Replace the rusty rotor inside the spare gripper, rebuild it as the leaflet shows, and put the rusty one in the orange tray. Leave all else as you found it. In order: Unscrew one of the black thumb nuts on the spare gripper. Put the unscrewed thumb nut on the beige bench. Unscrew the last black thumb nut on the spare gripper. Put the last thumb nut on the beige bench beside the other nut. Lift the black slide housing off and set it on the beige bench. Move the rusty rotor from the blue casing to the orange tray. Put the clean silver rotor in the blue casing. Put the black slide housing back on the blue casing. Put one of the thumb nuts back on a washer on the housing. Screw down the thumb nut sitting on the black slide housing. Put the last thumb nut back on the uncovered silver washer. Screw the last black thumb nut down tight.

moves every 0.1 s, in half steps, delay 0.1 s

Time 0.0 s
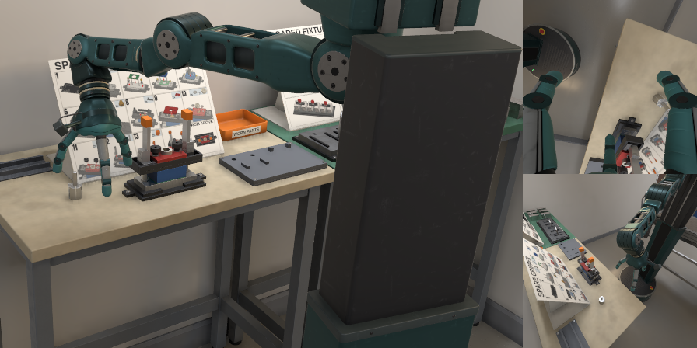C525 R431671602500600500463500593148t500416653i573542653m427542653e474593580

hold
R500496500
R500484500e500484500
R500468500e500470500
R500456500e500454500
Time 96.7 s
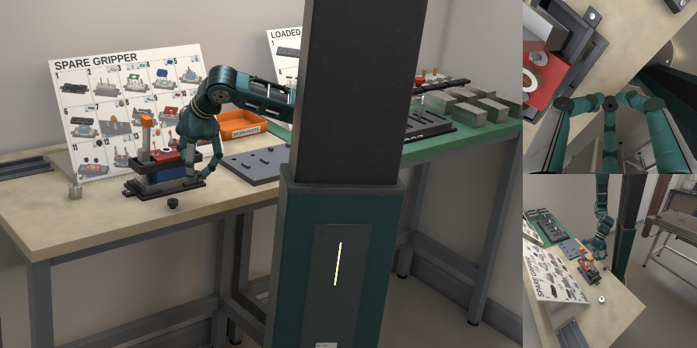C525 R480690644500600500570500429020t500482651i515509651m484509651e557640638

R502546501m511492494
R500530500m511492494
R500518500m511492494
Rm511492494
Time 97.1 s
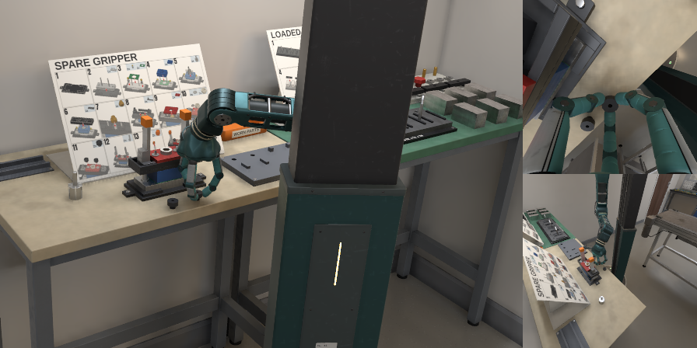C525 R481701644500600500570500429020t500482651i515509651m484509651e558640638

Rm511492494
Rm511492494
Rm511492494
Rm511492494
Rm511492494
Rt500506498i492495496m508494496
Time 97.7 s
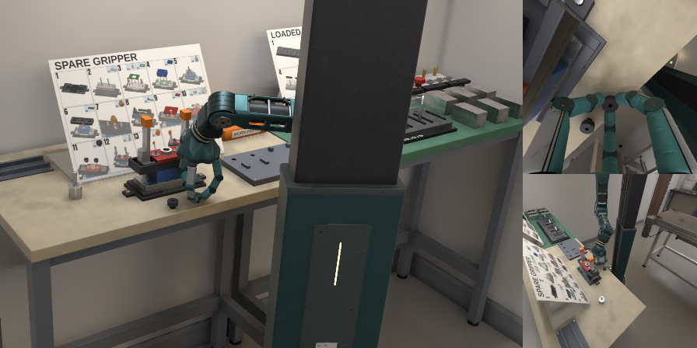C525 R480702644500600500570500429020t500482651i515509651m484509651e558640638

Rt500502499i497498499m503498499
Rt500499500i501500500m499500500
Rt500499500i501501500
Rt500498500i502501500m499501500
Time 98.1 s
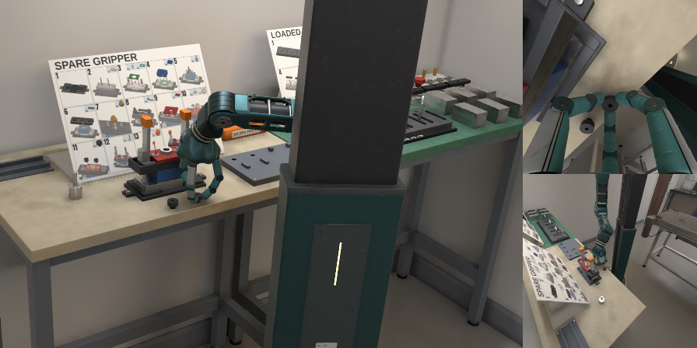C525 R480702644500600500570500429023t500481652i517510652m482510652e558640638

Rt500498500i502501500m498501500
Rt500494500i505503500m495503500
Rt500490500i509505500m491505500
Rm493504500
Rm495503501
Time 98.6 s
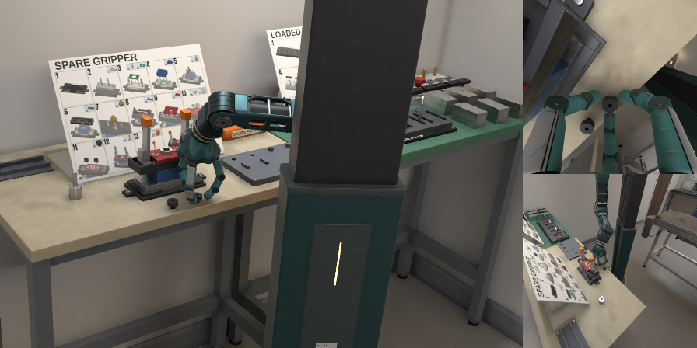C525 R480702644500600500570500429041t500471652i524514652m475514652e558640638

Rt500498501
hold
R500498500
R500486500
R500472500
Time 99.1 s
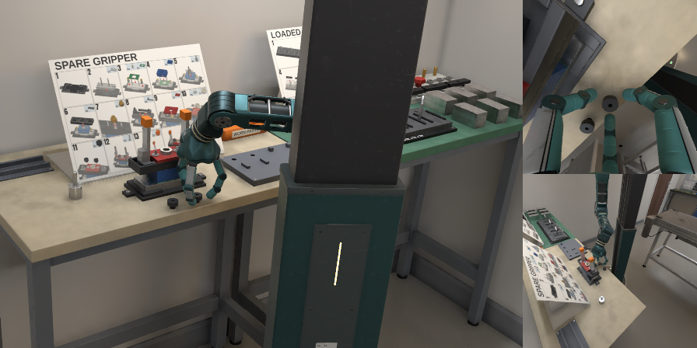C525 R480701644500600500570500429045t500469653i527515652m473516652e558640638

R498454499500502500500
R496442498i501500501
R484438492500506500500
R472440488500512500500
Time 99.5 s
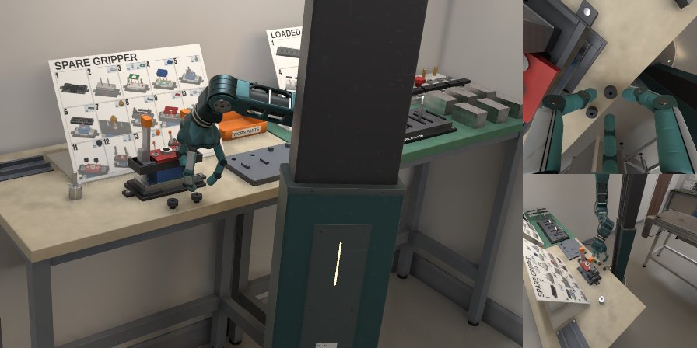C525 R480691643500600500569500428046t500469653i527516652m473516652e558640638

R464442488501514498500
R460446495501514498500
R459458514500512500500
R463470537500508500500
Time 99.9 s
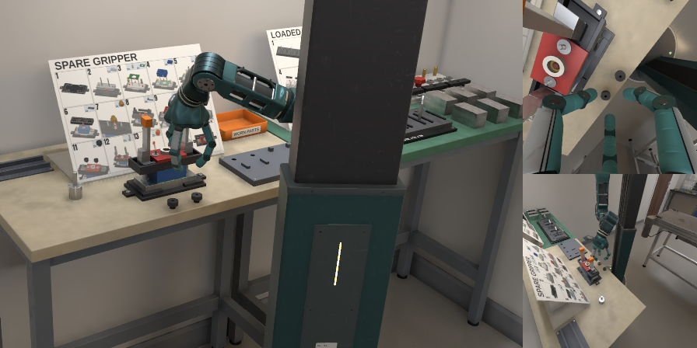C525 R471678643500600500561500421046t500469653i527516653m473516652e544640636

R467484555
R471494564
R477500558
R481500544
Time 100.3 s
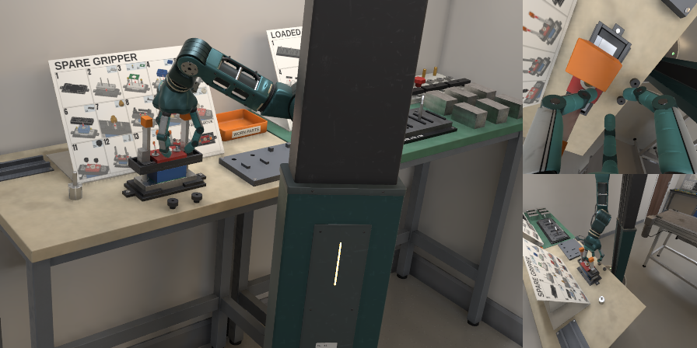C525 R465676654500600500559500420046t500469653i527516653m473516652e539639637

R490500524
R496500507
hold
hold
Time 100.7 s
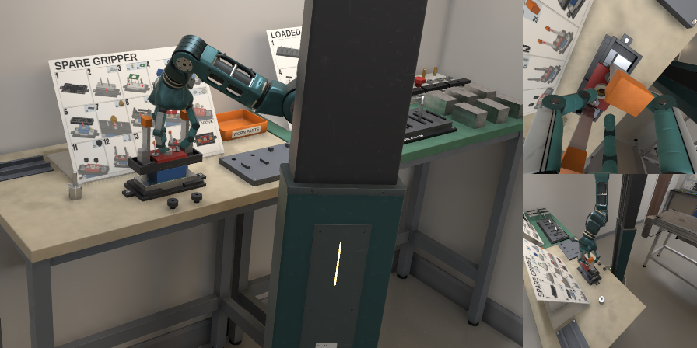C525 R463676658500600500560500420046t500469653i527516653m473516652e536639638

hold
hold
Rt500495500i504502500m496502500
Rt500489500i509505500m491505500
Rt500484500i513508500m487508500
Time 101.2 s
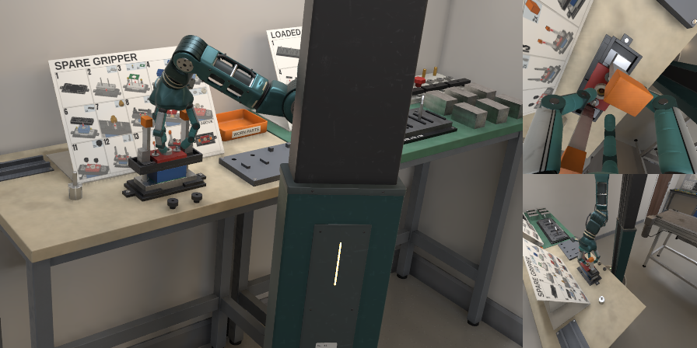C525 R463676658500600500560500420050t500467653i529517653m471517653e536639638

Rt500483500i515509500m484509500
Rt500482500i516509500m484509500
hold
Ri507504499
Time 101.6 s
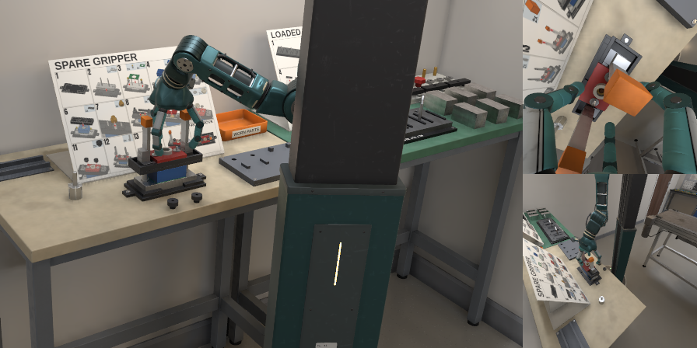C525 R463676658500600500560500420091t500445653i546527653m454527653e536639638

hold
R499508502
R497522505
R496536507
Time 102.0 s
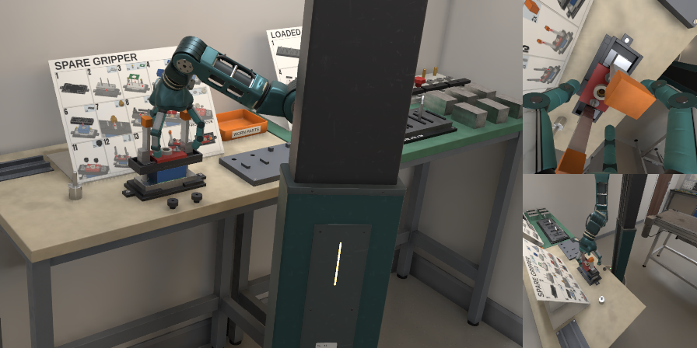C525 R463677658500600500560500420100t500441653i551529652m450529653e536639638

R498544504
R500542500
R500530500
R502518501
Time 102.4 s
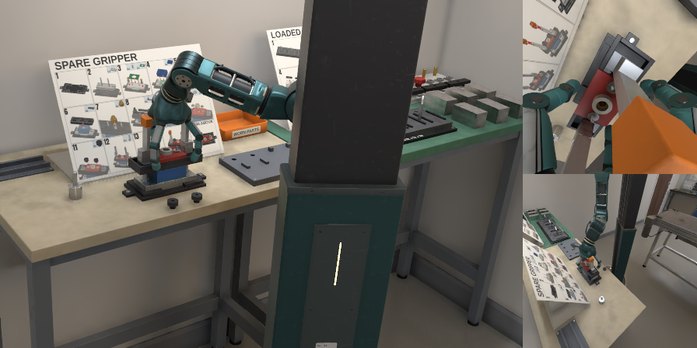C525 R462686659500600500560500420100t500441653i551529652m450529653e538639638

hold
hold
hold
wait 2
Rt500525500i481489500m520489500
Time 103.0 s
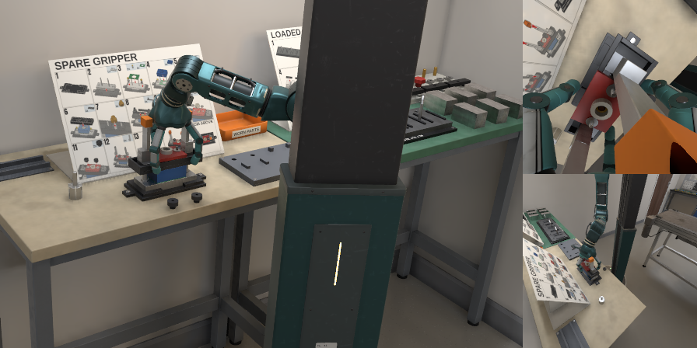C525 R463687659500600501560500420100t500441653i551529652m450529653e538639638

Ri479488500
Rt500521499
Rt500522496i482489498m513493498
R500502500t500530493i478487496m518490496
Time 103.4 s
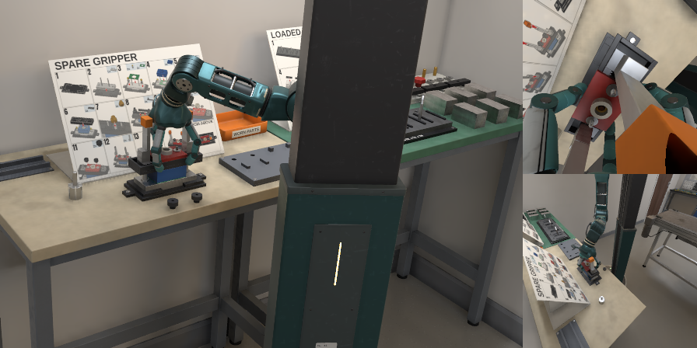C525 R463687659500600501559500420075t500453654i540523653m462522654e538639638

Ri480488496
Ri482489496
Ri483489497m515491497
Ri483489497m514491497
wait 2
R499490502
R499476502
R497464501
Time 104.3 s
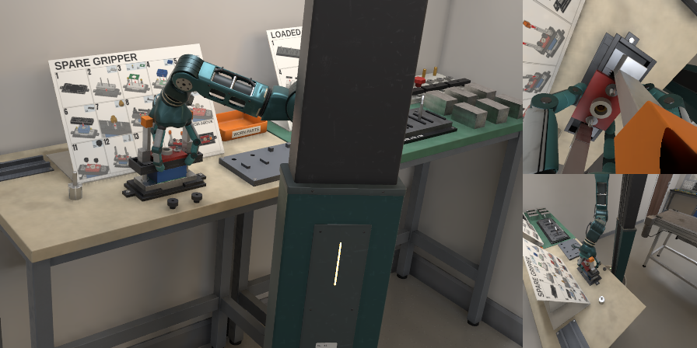C525 R463686659501600500559500420072t500453655i538522655m464521654e538639638

R498456499
R500454500
R499450497
R495452493
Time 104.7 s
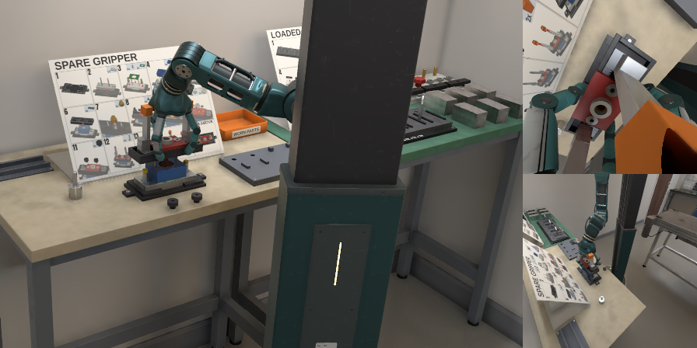C525 R463679659500600500559500420072t500453655i538522655m464521654e537639638

R488460485500498500500
R479476471500496500500
R467488456500494500500
R457496439500492500500
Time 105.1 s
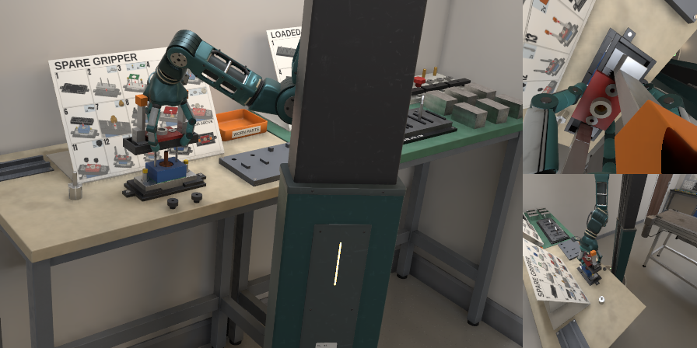C525 R459673655500600500561500421072t500453655i538522655m464521654e532638638

R448496428502490501500
R443496423501490503500
R441496422499490502500
R443498423499490502500
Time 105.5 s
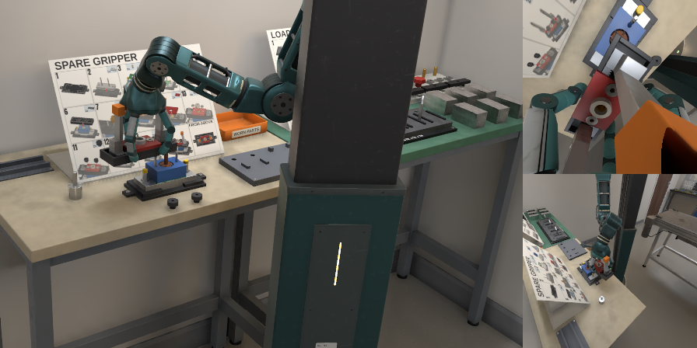C525 R446674637501600500567500426072t500453655i538522655m464521654e520635633

R445496424499490502500
R449498426499490502500
R450502431501490503500
R458520442502492501500
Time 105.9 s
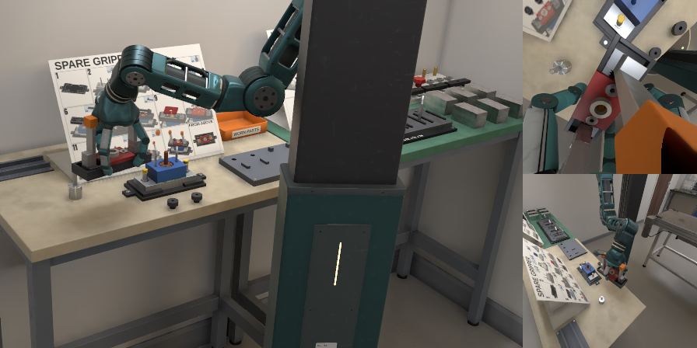C525 R436675623501600500572499431072t500453655i538522655m464521654e512631628

R468538454499494502500
R483558473
R494568490
R500570500501500503500
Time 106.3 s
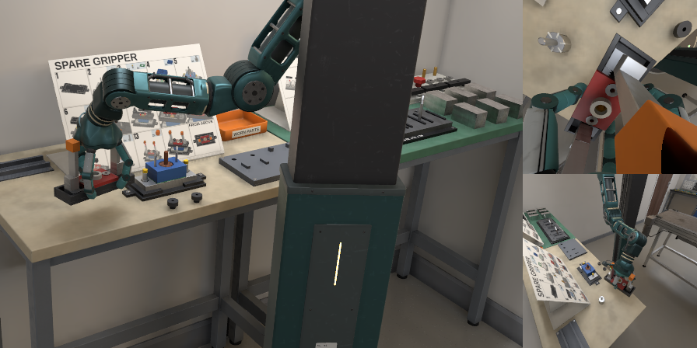C525 R429686614501600500574499433072t500453655i538522655m464521654e505627623

R502564501
R502550501
R502534501
R500518500
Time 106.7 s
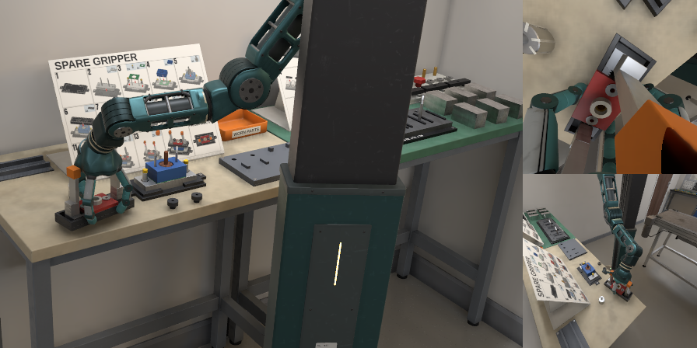C525 R429700614501600500575499433072t500453655i538522655m464521654e503625622

R502510501
hold
hold
hold
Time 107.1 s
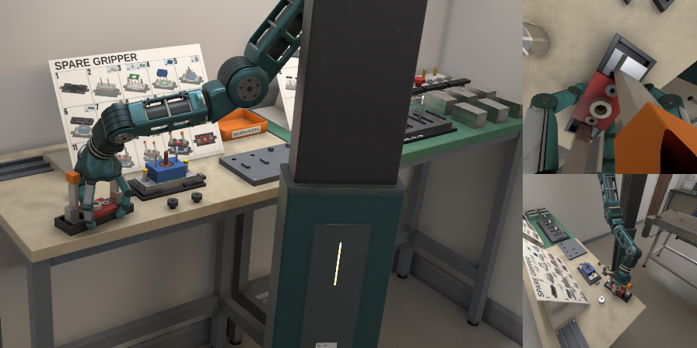C525 R429702614500600500575500433072t500453655i538522655m464521654e502625622

Rt500506499i507504500m490506500
Rt500467495i524514498m475515498
Rt500457492i527516497m473516498
Rt500458490i527516495m476514496
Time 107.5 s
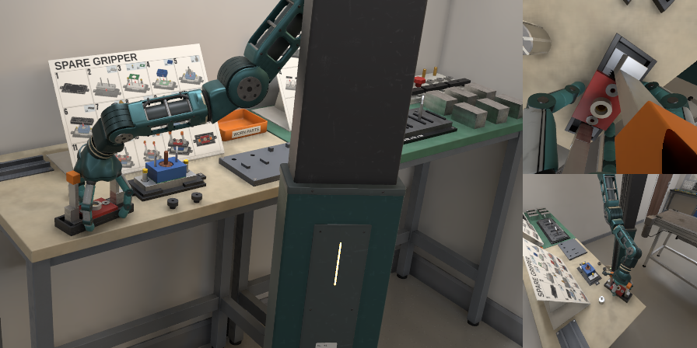C525 R429702614500600500575500433117t500428652i555532654m445532654e502625622

R502506501t500497499i503502499m498501499
Rt500519504i491495500m508495500
Rt500524506i487492501m511493501
Rt500516502i491495500
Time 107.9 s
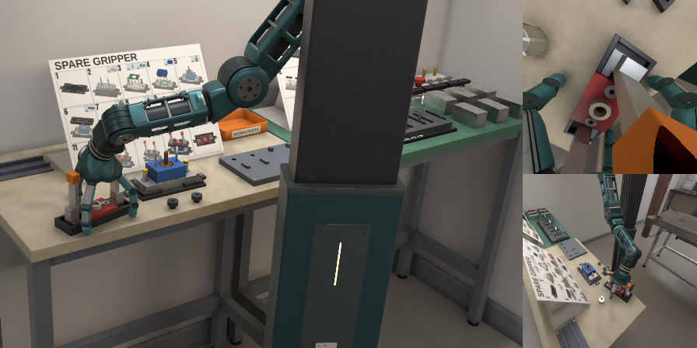C525 R429703614500600500575500433116t500430652i556532653m445532652e502625622

R502500501m504498500
Rt500504500
hold
hold
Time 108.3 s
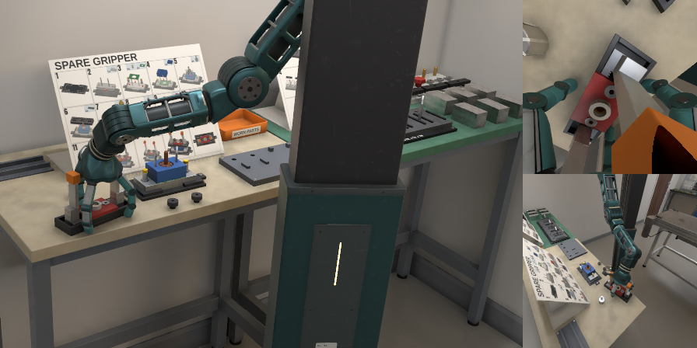C525 R429703614500600500575500433105t500438652i552530652m448530653e502625622

R500484500i498499500m501499500
R500464500t500499500i499499500
R502442501t500509500i487492500m513492500
R502428501t500502500i499500500m501500500
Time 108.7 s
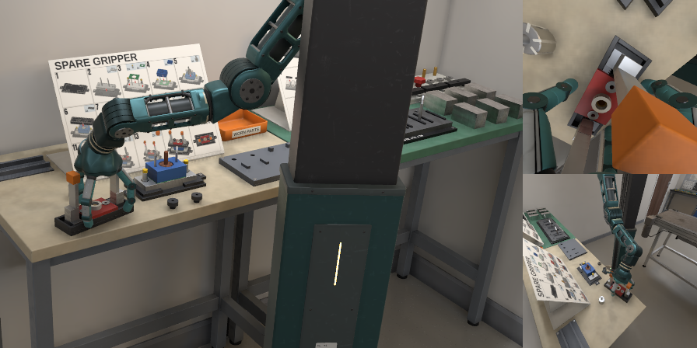C525 R429698614500600500575500433103t500438653i551529652m449529652e504626622

R500420500t500509500i491495500m509495500
R501420498t500498500i505503500m494503500
R498420499
R500422500
